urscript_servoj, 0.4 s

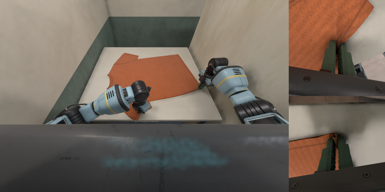R joints 59 31 -32 54 -137 91 -98, 568 -413 162, 5 -1 -100, -98 -20 -4, 7. L joints 55 13 -68 99 45 -104 25, 377 26 162, 4 3 -100, -72 -69 -5, 7. Torso joints 511. Base. Head 0 54. Camera 92 0 714, 58 0 -81, 0 -100 0
servoj([1.0323, 0.5451, -0.5657, 0.9412, -2.3885, 1.5842, -1.7112]) # right
rq_move(239) # right
servoj([0.9523, 0.2314, -1.1824, 1.7308, 0.7828, -1.8171, 0.4344]) # left
rq_move(240) # left
set_torso([0.511])
set_base([0.000, 0.000, 0.0000])
set_head([-0.0005, 0.9502])

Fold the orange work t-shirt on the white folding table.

servoj([1.0382, 0.5430, -0.5658, 0.9339, -2.3853, 1.5867, -1.7140]) # right
rq_move(237) # right
servoj([0.9547, 0.2350, -1.1918, 1.7409, 0.7622, -1.8142, 0.4415]) # left
rq_move(251) # left
set_head([0.0009, 0.9495])
